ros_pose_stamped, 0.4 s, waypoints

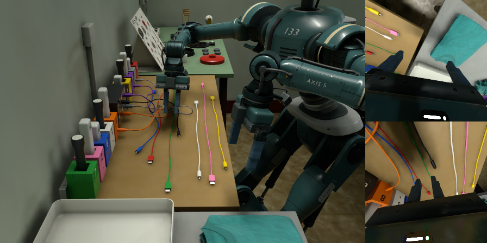R 436 -154 90, 20 29 -94, -84 55 -1, 26. L 428 328 180, 21 -3 -98, 14 99 0, 110. Base. Camera 835 1015 638, -32 -84 -43, -93 36 -2
right_pose: {position: {x: 0.4359, y: -0.1535, z: 0.0903}, orientation: {x: -0.468, y: 0.866, z: 0.080, w: 0.158}}
right_gripper: {position: 0.0258}
left_pose: {position: {x: 0.4278, y: 0.3281, z: 0.1799}, orientation: {x: 0.072, y: 0.992, z: -0.007, w: 0.106}}
left_gripper: {position: 0.1100}
base: {forward: 0.0000, left: 0.0000, turn_left: 0.000}

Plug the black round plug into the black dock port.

right_pose: {position: {x: 0.4211, y: -0.1311, z: 0.0694}, orientation: {x: -0.548, y: 0.818, z: 0.094, w: 0.150}}
left_pose: {position: {x: 0.4278, y: 0.3279, z: 0.1804}, orientation: {x: 0.071, y: 0.992, z: -0.006, w: 0.108}}
base: {forward: 0.0000, left: 0.0000, turn_left: 0.001}
